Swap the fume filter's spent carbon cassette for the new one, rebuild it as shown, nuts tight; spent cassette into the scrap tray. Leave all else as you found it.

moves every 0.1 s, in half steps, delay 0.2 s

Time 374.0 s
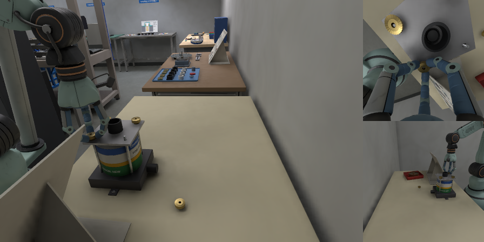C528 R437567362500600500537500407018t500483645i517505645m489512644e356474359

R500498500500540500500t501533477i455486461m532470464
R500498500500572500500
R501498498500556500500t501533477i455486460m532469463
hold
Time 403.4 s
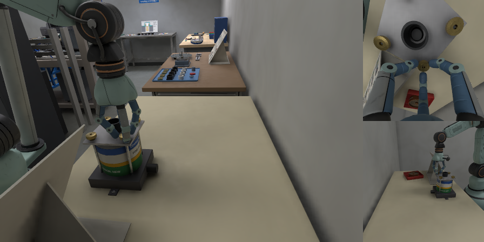C528 R460566359500600500599500514027t500479646i519511646m480510646e378474360

R500496500500390500500
R500500500500390500500
R500500500500390500500
R500500500502390501500
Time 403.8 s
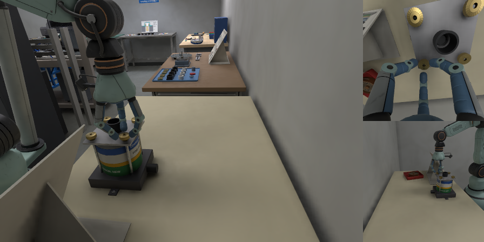C528 R460564359500600500557500582030t500477647i520511647m480511647e378474360

R500502500502390501500
R500508500501388498500m499500500
R500514500501396498500t500505500i496497500m504497500
R499512502500436500500
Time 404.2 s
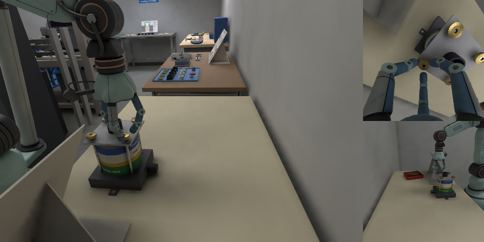C528 R460564358500600500478500598030t500477647i520511647m480511647e378474360

R499508502t500505500i495497500m505498500
R499504502500508500500t500503498i495498497m505498497
R500502500500530500500t500511494i486493492m514492492
R500502500500566500500t500518490i478488485m522487485
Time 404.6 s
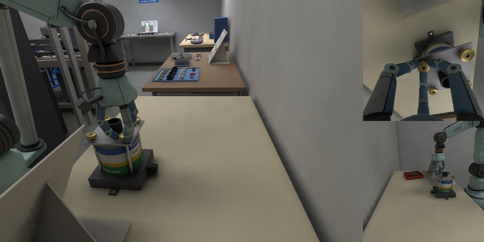C528 R460566359500600500443500582023t500481647i517509647m483510647e379474360

R500500500500600500500t500521489i475486483m525485483
R500500500500614500500t500521488i474486482m526485482
R500500500498618499500
R500498500497620501500
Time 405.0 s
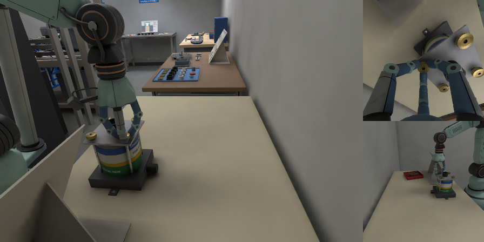C528 R460567359500600500495500600019t500483645i515508645m484509645e379474360

R500498500500620500500t500520489
R500500500500620500500
R500498500500620500500
R500498500500618500500m525484483
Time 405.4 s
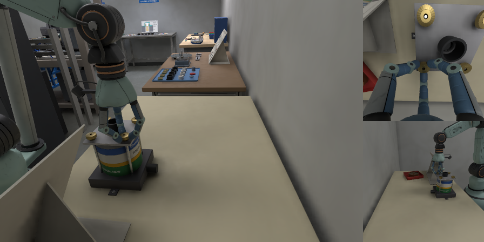C528 R460567359500600500575500566019t500483645i516508645m485509645e379474360

R500500500500620500500
R500500500499618502500
R500498500499618502500
R500498500498620499500
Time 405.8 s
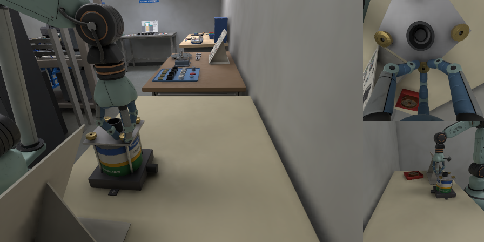C528 R460567359500600501599500484019t500483645i516508645m485509645e379474360

R500500500498620499500
R500500500500618500500
R501498498500618500500
R501498498500618500500
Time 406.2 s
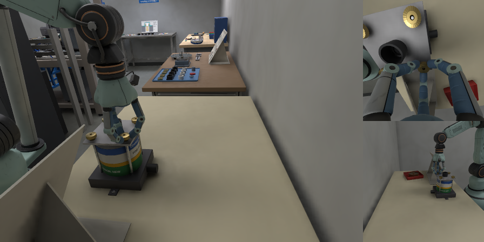C528 R460567359500600500550500413019t500483645i515508645m485509645e379474360

R500500500497616501500
R498500499497618501500
R498498499500610500500
R498498499500570500500
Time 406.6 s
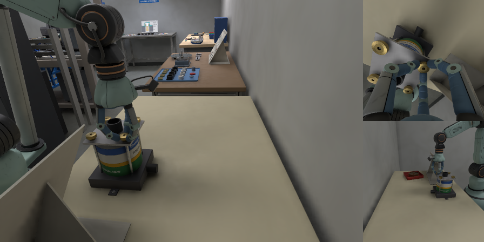C528 R460567359500600500465500406019t500483645i515508645m484509645e379474360

R498500499500524500500
hold
R498498499500500500500
Rt500516492i480489488m519488488
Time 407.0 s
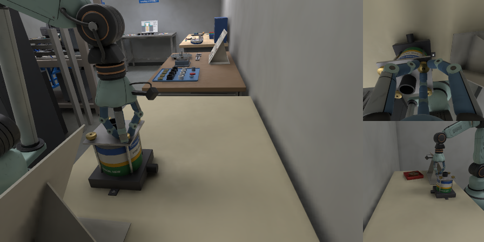C528 R460567359500600500429500429019t500483645i515508645m484509645e379474360

R500496500t500505498i493496497m507496497
R501494498500492500500t500499500i501500500m499500500
R501494498500452500500t500497500i502501500m498501500
R500496500500408500500
R500498500500386500500
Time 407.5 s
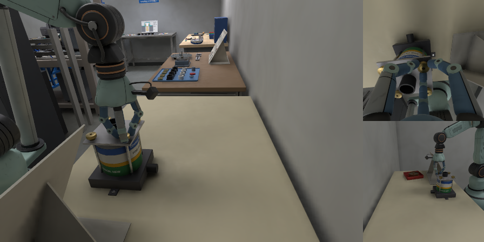C528 R460566359500600500434500425023t500481646i516509646m482509646e379474360

R498500499500382500500
R500500500502384501500
R500500500502384501500
R500502500502382501500
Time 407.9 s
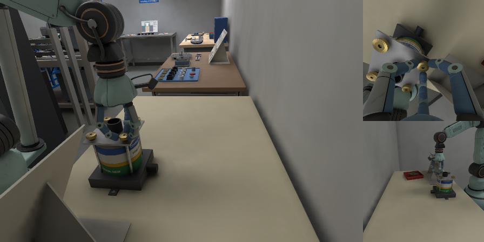C528 R460566359500600500511500401025t500479646i517510646m482510646e379474360

R500500500500384500500
R500500500500384500500
R500500500502382501500
R500500500502384501500
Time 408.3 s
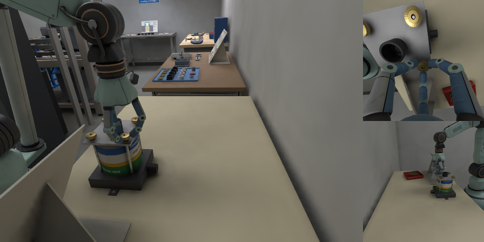C528 R460566359500600500583500445025t500479646i518510646m482510646e379474360

R501498498503384499500
R500492500501382498500
R500486500500384500500
R500488500500384500500
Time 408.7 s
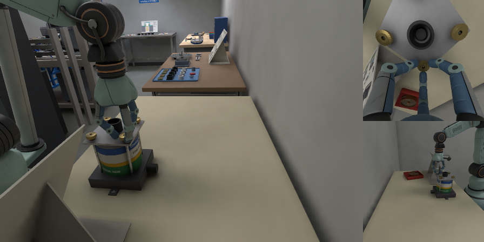C528 R460566359500600501596500528026t500479646i518510646m482510646e378474360

R500496500500384500500t500499500i501501500m499501500
R500500500500384500500i502501501
R500500500500382500500t500498501m498502501
R500500500502384501500i502501501
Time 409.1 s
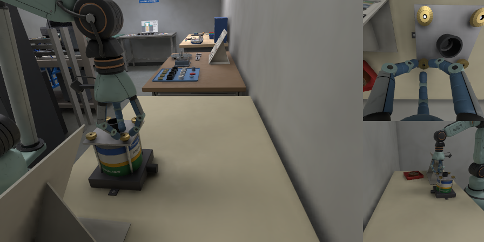C528 R460564359500600500540500592026t500479646i518510646m481510646e378474360

R500500500502384501500
R500500500500382500500
R500502500500384500500
R500508500500382500500
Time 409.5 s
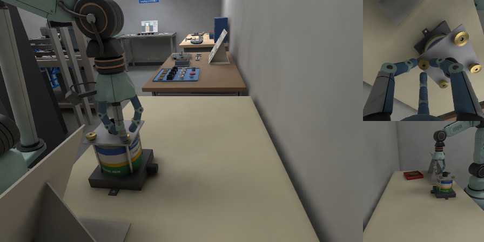C528 R460564359500600500456500590030t500477647i520511647m480511647e378474360

R500514500501390498500t500505500i495498500m505497500
R499514502501432498500
R497508501t500505500i495497500
R499504502500508500500t500503498i495497497m505497497
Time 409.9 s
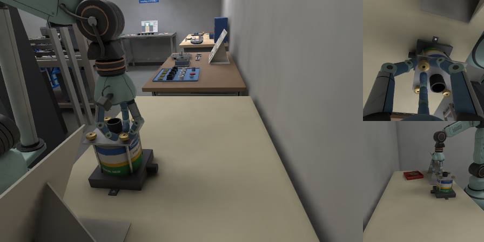C528 R460566359500600500405500530026t500479647i518510647m482510647e379474360

R500502500500528500500t500511494i486492491m514492491
R500502500500566500500t500518490i478488486m522488486
R500502500500602500500t500521489i474486483m525485483
R500500500499618502500t500528483i466482473m533481473
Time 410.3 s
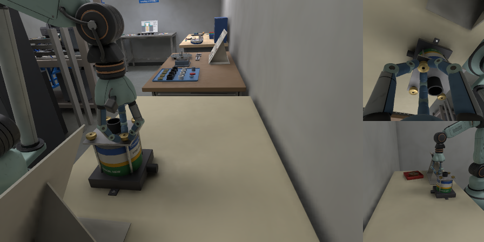C528 R460567359500600500409500540020t500482646i516508646m484509646e379474360

R500500500499618502500t500532478i462479466m537478466
R500500500500618500500i462479465m538478465
R500500500498620499500m537478466
R500498500500620500500
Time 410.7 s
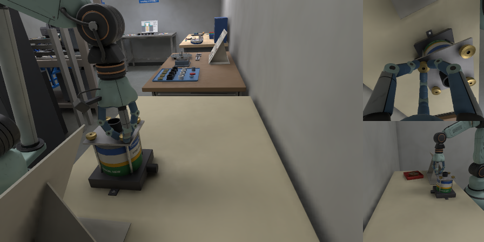C528 R460567359500600500471500596018t500483645i515508645m485509645e379474360

R500498500500622500500i462478464m537477465
R500500500499620502500
R500500500499618502500
R500498500498620499500
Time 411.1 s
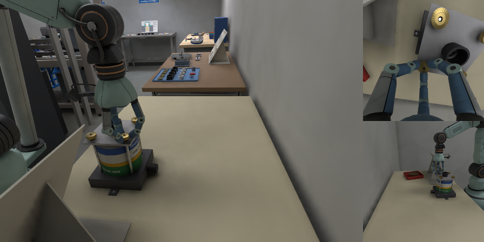C528 R460567359500600500557500582018t500484645i515508645m485509645e379474360

R500498500498618499500t500532477i461478463m538477464
R500500500500618500500
R500500500500622500500
R500498500500620500500
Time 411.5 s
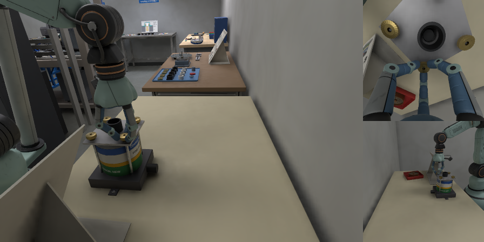C528 R460567359500600500600500507018t500484645i515508645m485509645e379474360

R500498500500612500500
R501498498499568502500
R501498498500524500500
R500498500500504500500
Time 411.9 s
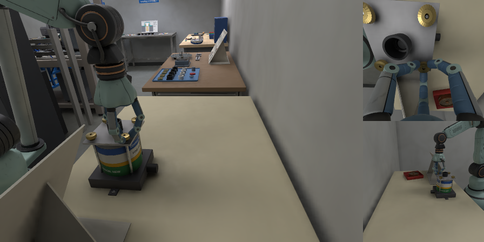C528 R460567359500600500573500432018t500484645i515508645m485509645e379474360

hold
Ri460478462m538476463
R501498498500506500500
R501498498500538500500
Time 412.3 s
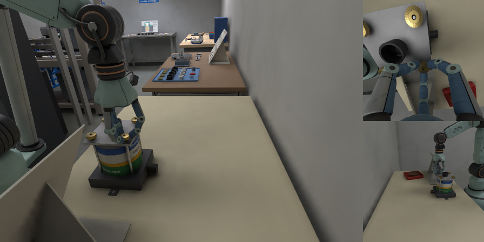C528 R460567359500600500570500428018t500484645i515508645m485509645e379474360

R500498500500572500500
R500498500500586500500
R500498500500584500500
R501498498500552500500
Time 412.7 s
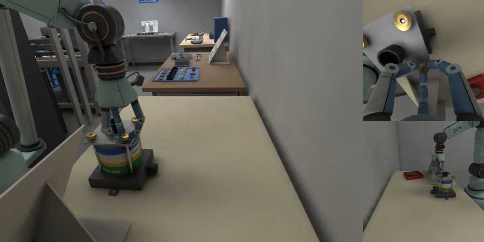C528 R460567359500600500540500408018t500484645i515508645m485509645e379474360

hold
hold
Ri459481462m536474464
R501498498500508500500
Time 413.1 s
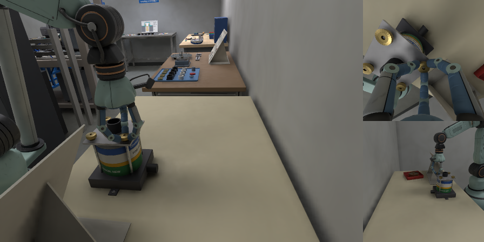C528 R460567359500600501510501400018t500483645i516507645m487510645e379474360

R501498498497540501500
R501498498497568501500
R501498498500550500500
Ri458483462m535473464
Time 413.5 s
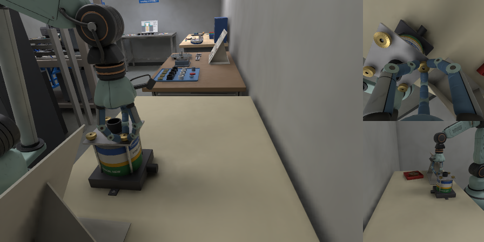C528 R460567359500600500490500400018t500483645i516507645m487510645e379474360

R501498498500504500500
R498498499m535470463
hold
R498498499500506500500t500533476i457485462m535469462
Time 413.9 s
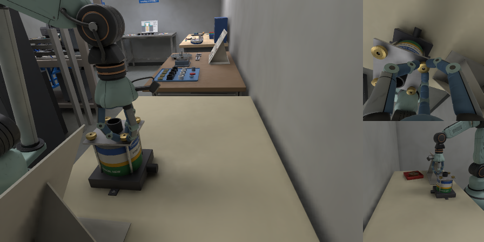C528 R460567359500600500475500403018t500483645i516505645m487512645e379474360

R498498499500538500500
R498498499500568500500
R498498499500552500500i457488463m533467462
Rt501532477i457491464m531465462
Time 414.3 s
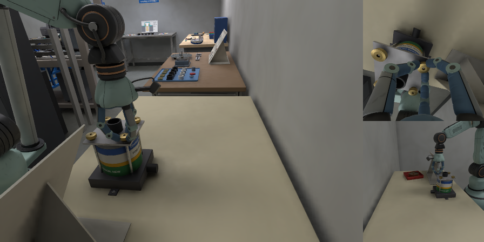C528 R460567359500600500457500409018t500484645i516503644m488513645e379474360

Rt501532477i456493465m530463462
Rt501531478m529463463
R498498499500504500500t501532478i456494466m528462463
R498498499500518500500t501532477i456495466
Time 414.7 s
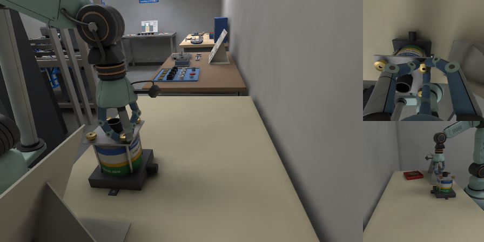C528 R460567359500600500444500417018t500484645i517502644m490515645e379474360

R498498499497528501500t501532477m528461463
R498498499497522501500t501531478i456496467m528461463
R497498501500510500500t501532478
Rt502532477i456496466m528460462
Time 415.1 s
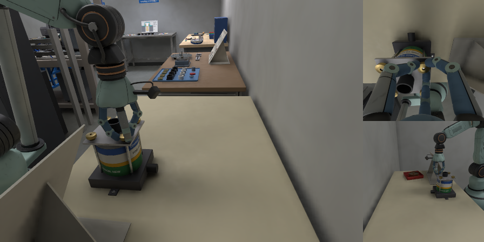C528 R460567359500600500434500425018t500484645i516503644m489514645e379474360

Rt502532477i455497466
R497498501500500500500t501525484i462496474m529467467
R497496501500486500500t500509496i488497495m511487493
R497494501500474500500t500499500i501500500m499500500
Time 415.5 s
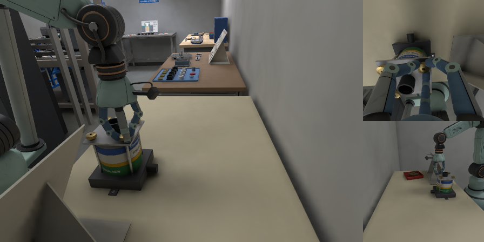C528 R460567359500600500433500426018t500484645i516503644m489514645e379474360

R498492499500482500500t500497500i502501500m497502500
R500486500500494500500i502501499
R500462500t500499499
R499438502t500499500i501502500m497500500
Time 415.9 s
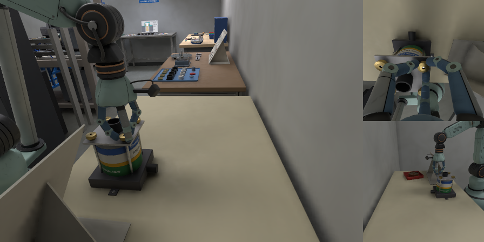C528 R460566359500600500443500418024t500480645i519504645m486515645e378474360

R493420514t500498501i501505501m495499501
R485412533t500492502i506509502m490500502
R471428562t500480501i516514501m481506501
R459452588t500470501i525517501m473512501
